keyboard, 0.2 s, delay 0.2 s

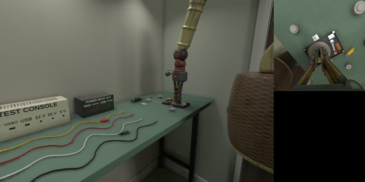R 262 223 823, 0 100 1, -27 -1 96, 7. Camera 1083, 0 19 98, 100 2 0

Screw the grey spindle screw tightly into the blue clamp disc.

> w1 e8 x3
